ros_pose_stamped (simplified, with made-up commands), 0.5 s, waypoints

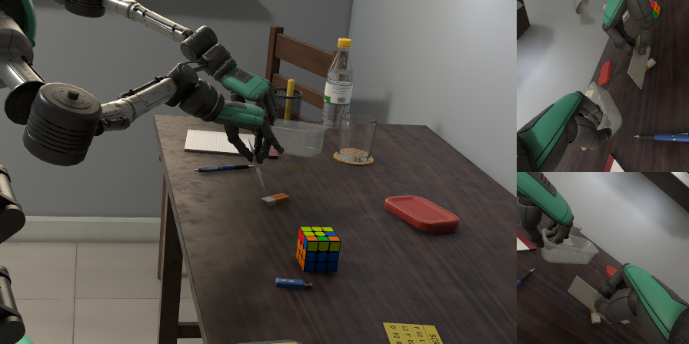R 581 -252 840, 38 2 -93, 92 -9 37, 0, tips 15 37 124, 20 50 125, 4 49 125, -12 46 121, -27 87 110. L 656 -96 838, 37 -4 -93, -50 83 -23, 0, tips 16 -37 125, 21 -51 125, 4 -51 124, -13 -50 122, -28 -51 110. Camera -55 -1638 1343, 40 85 -33, 92 -39 9
right_pose: {position: {x: 0.5806, y: -0.2520, z: 0.8400}, orientation: {x: 0.722, y: 0.665, z: 0.150, w: 0.121}}
right_gripper: {position: 0.0000}
right_thumb: {thumb_x: 0.0154, thumb_y: 0.0369, thumb_z: 0.1235}
right_index: {index_x: 0.0199, index_y: 0.0503, index_z: 0.1252}
right_middle: {middle_x: 0.0041, middle_y: 0.0487, middle_z: 0.1250}
right_ring: {ring_x: -0.0119, ring_y: 0.0456, ring_z: 0.1208}
right_little: {little_x: -0.0274, little_y: 0.0869, little_z: 0.1098}
left_pose: {position: {x: 0.6564, y: -0.0964, z: 0.8383}, orientation: {x: -0.280, y: 0.941, z: -0.072, w: 0.177}}
left_gripper: {position: 0.0000}
left_thumb: {thumb_x: 0.0158, thumb_y: -0.0365, thumb_z: 0.1246}
left_index: {index_x: 0.0212, index_y: -0.0513, index_z: 0.1250}
left_middle: {middle_x: 0.0043, middle_y: -0.0507, middle_z: 0.1239}
left_ring: {ring_x: -0.0129, ring_y: -0.0503, ring_z: 0.1217}
left_little: {little_x: -0.0283, little_y: -0.0512, little_z: 0.1098}

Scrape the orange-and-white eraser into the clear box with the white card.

right_pose: {position: {x: 0.6505, y: -0.2890, z: 0.8377}, orientation: {x: 0.729, y: 0.677, z: 0.097, w: 0.029}}
right_thumb: {thumb_x: 0.0154, thumb_y: 0.0459, thumb_z: 0.1205}
right_index: {index_x: 0.0199, index_y: 0.0419, index_z: 0.1221}
right_middle: {middle_x: 0.0040, middle_y: 0.0460, middle_z: 0.1235}
right_ring: {ring_x: -0.0122, ring_y: 0.0454, ring_z: 0.1206}
right_little: {little_x: -0.0277, little_y: 0.0902, little_z: 0.1085}
left_pose: {position: {x: 0.5437, y: -0.0721, z: 0.8710}, orientation: {x: -0.146, y: 0.972, z: -0.081, w: 0.166}}
left_thumb: {thumb_x: 0.0141, thumb_y: -0.0515, thumb_z: 0.1195}
left_index: {index_x: 0.0204, index_y: -0.0460, index_z: 0.1228}
left_middle: {middle_x: 0.0043, middle_y: -0.0510, middle_z: 0.1236}
left_ring: {ring_x: -0.0124, ring_y: -0.0479, ring_z: 0.1206}
left_little: {little_x: -0.0277, little_y: -0.0500, little_z: 0.1093}
